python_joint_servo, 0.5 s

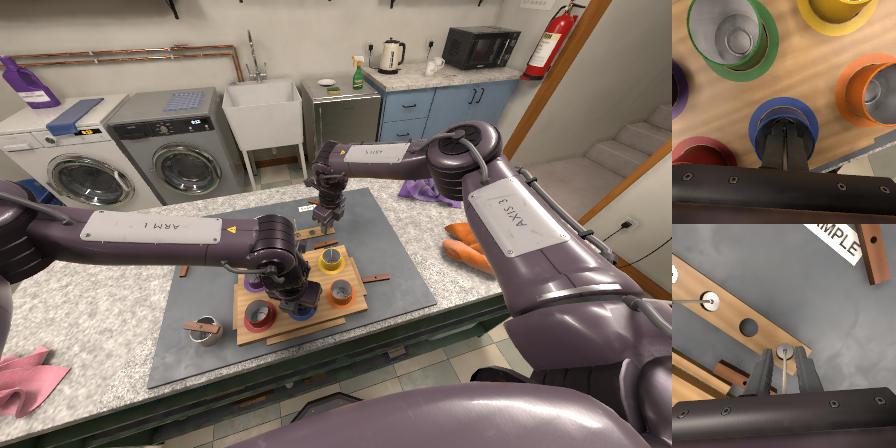R joints 97 14 -124 60 -57 21 -79, 629 -126 33, 9 8 -99, 65 -76 0, 24. L joints 99 15 -112 112 -65 -6 -24, 384 -1 42, 11 -7 -99, -50 -87 0, 2. Torso joints 749. Base. Camera 128 -20 600, 66 -18 -73, -26 -96 0
right.servo_j([1.696, 0.252, -2.160, 1.047, -1.002, 0.359, -1.384])
right.gripper.move(0.024)
left.servo_j([1.730, 0.259, -1.957, 1.952, -1.136, -0.103, -0.426])
left.gripper.move(0.002)
torso.move(0.749)
base.move(0.000, 0.000, 0.000)

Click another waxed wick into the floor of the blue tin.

right.servo_j([1.704, 0.258, -2.156, 1.061, -1.005, 0.354, -1.380])
left.servo_j([1.754, 0.261, -1.957, 1.970, -1.137, -0.076, -0.411])
left.gripper.move(0.000)
torso.move(0.748)
